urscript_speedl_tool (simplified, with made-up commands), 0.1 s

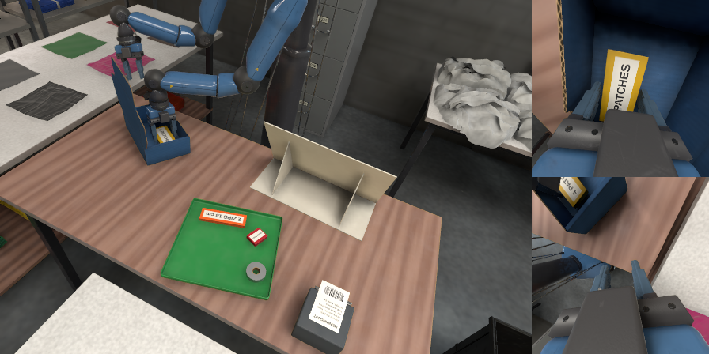R -450 733 1255, 18 94 -28, -98 17 -8, 40. L -295 845 1027, 8 99 -13, -84 0 -54, 67. Base. Camera 863, 9 70 70, 99 -12 0

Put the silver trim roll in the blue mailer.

right: speedl(in_tool([0.000, 0.000, 0.000, 0.00, 0.00, 0.00]), a=5)
right: rq_move(146)
left: speedl(in_tool([0.059, 0.004, -0.254, 0.00, 0.00, 0.00]), a=5)
left: rq_move(81)
set_base([0.000, 0.000, 0.00])
